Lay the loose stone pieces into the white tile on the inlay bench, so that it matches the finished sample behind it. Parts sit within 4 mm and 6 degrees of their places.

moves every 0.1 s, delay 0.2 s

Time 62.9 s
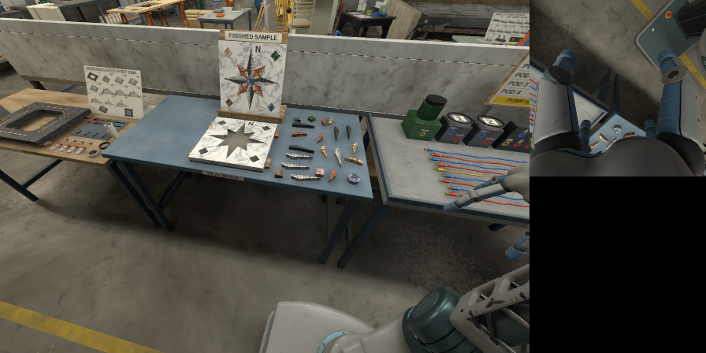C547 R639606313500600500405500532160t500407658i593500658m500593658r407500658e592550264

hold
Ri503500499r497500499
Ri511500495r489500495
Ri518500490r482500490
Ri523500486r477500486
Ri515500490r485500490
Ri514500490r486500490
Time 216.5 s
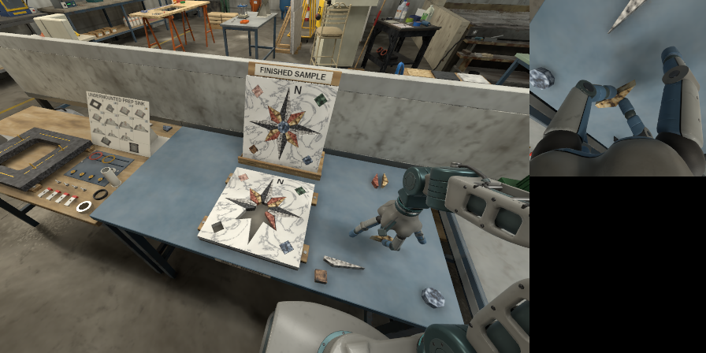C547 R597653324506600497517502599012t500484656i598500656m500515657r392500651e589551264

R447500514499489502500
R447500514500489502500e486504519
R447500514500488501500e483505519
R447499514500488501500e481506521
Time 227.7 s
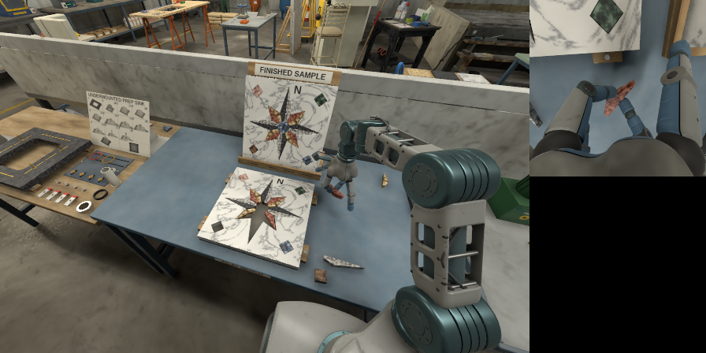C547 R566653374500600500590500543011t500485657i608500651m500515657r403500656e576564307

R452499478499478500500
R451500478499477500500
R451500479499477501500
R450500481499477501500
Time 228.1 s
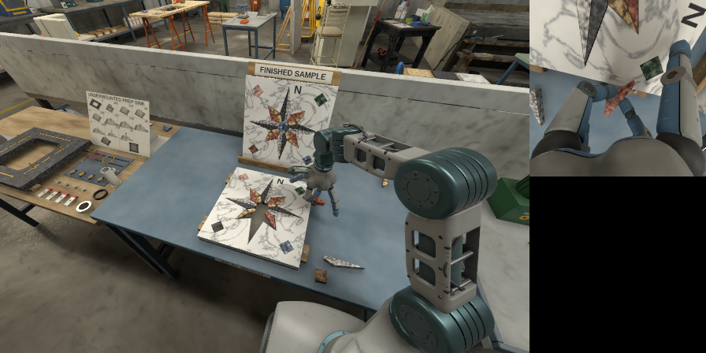C547 R545653364501600501571499570011t500485657i608500651m500515657r403500656e569561302

R449500483500476500500
R449500484500475500500
R449499486500474500500
R449500490500474501500e474508507
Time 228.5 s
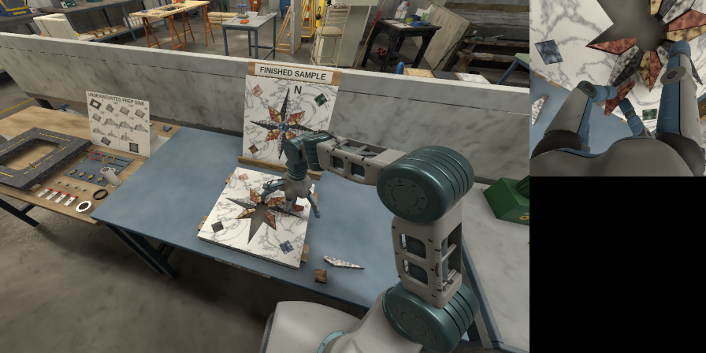C547 R523653356501600500542500591011t500485657i608500651m500515657r403500656e559560301

R450501494499474501500e472511510
R455503497500476500500e471512511
R461505501500479500500
R470506502500483500500
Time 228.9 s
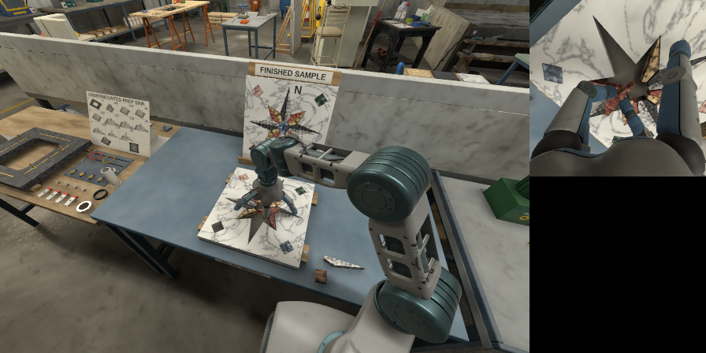C547 R503653352500600500508500600011t500485657i608500651m500515657r403500656e548563304

R478508503500488501500
R487508503500493501500
R495506501
R499503501501499500500
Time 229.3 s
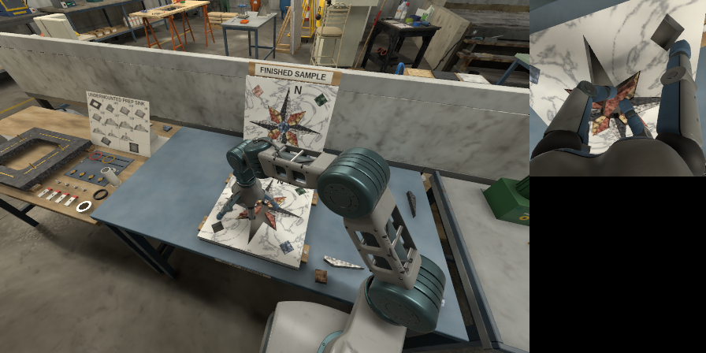C547 R487656353501600500479500598011t500485657i608500651m500515657r403500656e538568308

hold
hold
hold
R500501499501500501500
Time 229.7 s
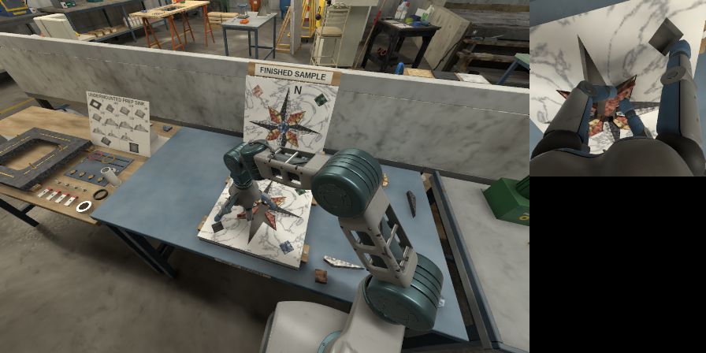C547 R485658353500600500474500596011t500485657i608500651m500515657r403500656e536569309

R500503499502499501500
R500504499
R500505499
R499505499
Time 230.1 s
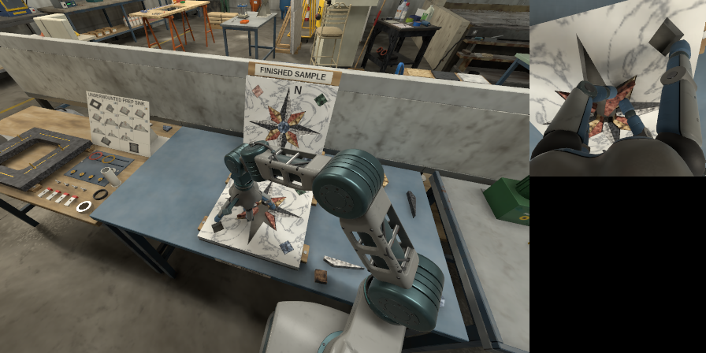C547 R485659353500600502473498596011t500485657i608500651m500515657r403500656e537568308

R497503499500501500500
R496502499
R496501500
hold
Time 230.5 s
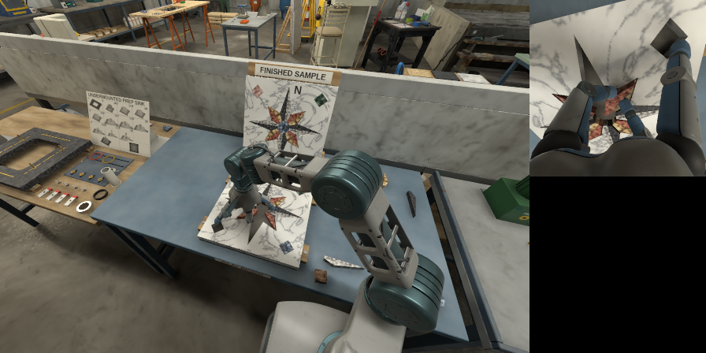C547 R484661353500600502473498596011t500485657i608500651m500515657r403500656e536569309

hold
hold
Rt500504498m500492496
R500499500t500499500m500499500
Rt500498500m500502500
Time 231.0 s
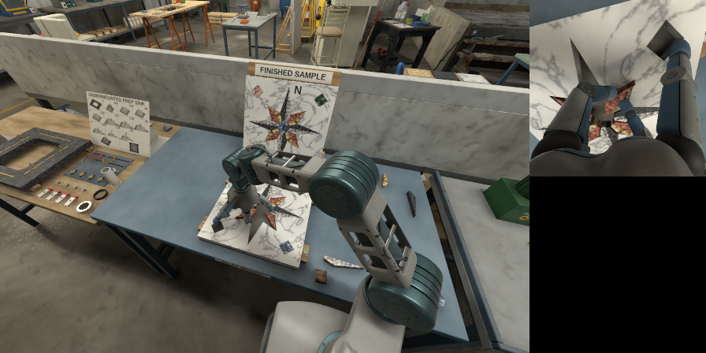C547 R483661353500600502474498596011t500485657i608500651m500515657r403500656e535569309

R500498500t500496500m500504500
R501494499t500490500i504500497m500511500r492500496
R503491498t500490500i507500495m500511500r485500491
R512489494500502500500m500508500r485500491
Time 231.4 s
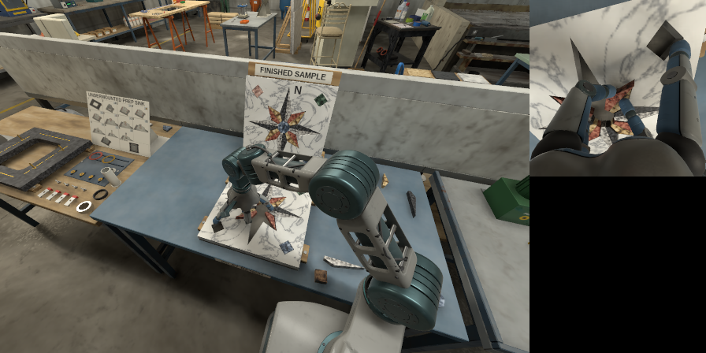C547 R483661353500600502474498596016t500483657i608500651m500517657r403500656e535569309

R523490488500504500500i506500495r486500490
R534492482500506501500i506500495r488500492
R542495478499508501500i507500494r491500493
R547498476499508501500i507500494r493500495
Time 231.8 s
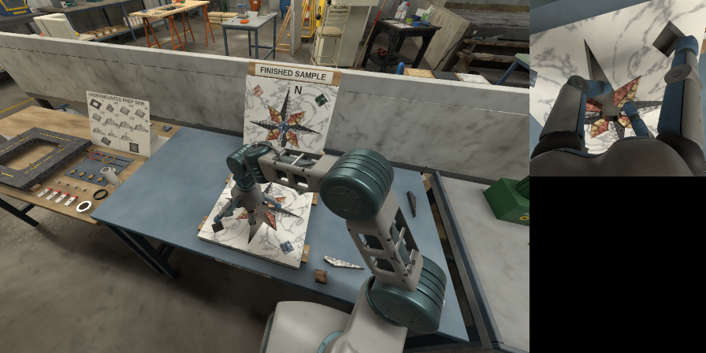C547 R488657350499600502476498597036t500473657i615500646m500527657r388500647e540565305

R549499475499508501500r496500496
R549500475499509501500i503500497
R549500475499509500500
R549500475499508500500r499500499
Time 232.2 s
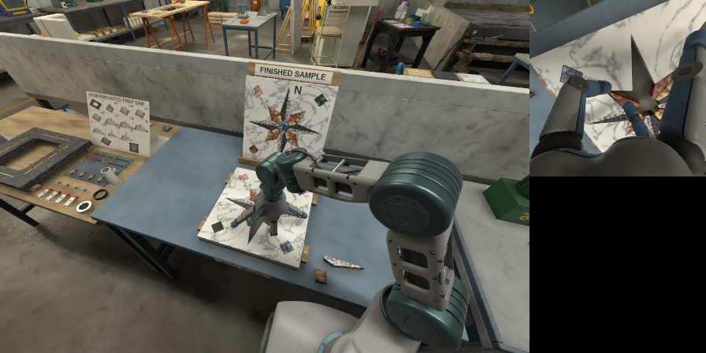C547 R505655341498600502487497599036t500473657i622500640m500528657r378500640e556558293

R549500474499508500500
R548500474499508501500
R548500475499509501500
R548501476499509500500
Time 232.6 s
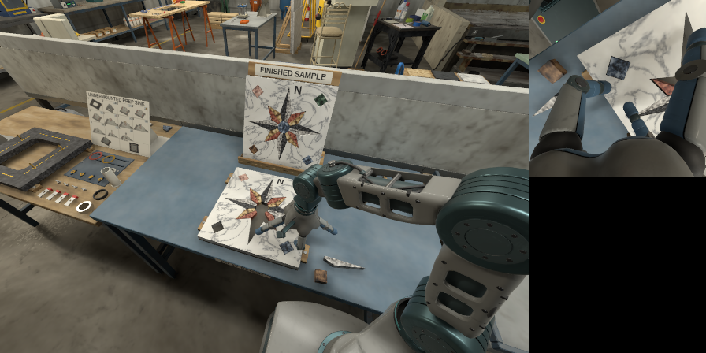C547 R529656328497600502501498600036t500473657i624500638m500528657r376500639e571553280

R547503476499508500500
R542506479499507500500
R536508482499506500500
R527511486499505500500
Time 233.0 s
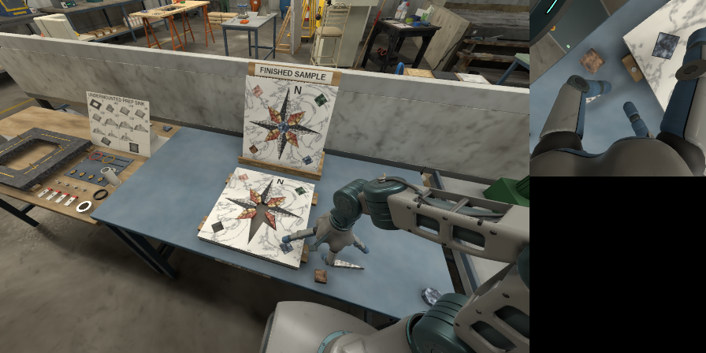C547 R550656317495600502514498599036t500473657i624500638m500528657r376500638e583550264

R518513490499504500500
R510512495
R504508499
R501504500
